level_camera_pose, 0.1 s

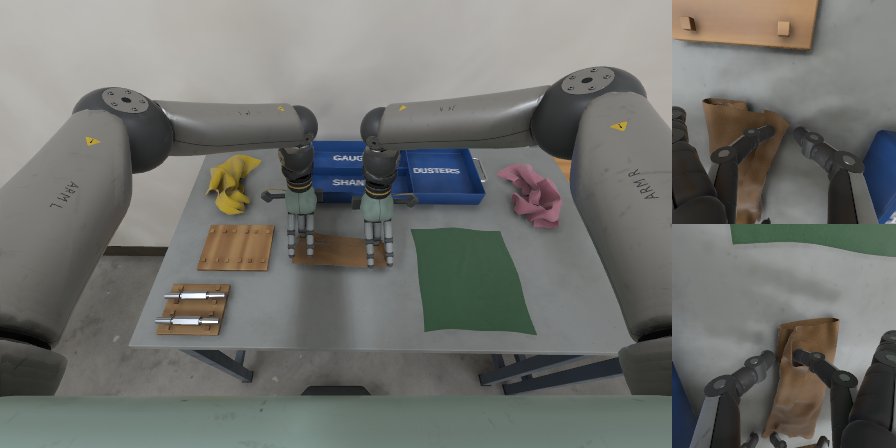R 97 631 413, 2 99 -16, 7 -16 -98, 20, tips 0 -19 145, 23 103 129, 0 18 147, -23 103 129. L -87 646 448, 0 99 -14, 1 14 99, 19, tips 0 19 145, 23 -102 129, 0 -18 147, -23 -103 129. Base. Head 0 54. Camera 669, 0 82 58, 100 0 0
R524658353502599484507484402020t500500500i500500500m500500500r500500500 L478662362500599486501514599019t500500500i500500500m500500500r500500500 B500500500 E500500

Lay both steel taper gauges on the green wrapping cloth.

R522657353501599485501485401024t500498500i500499501m500501500 L479662363500599486501514599020m500499500 E499500
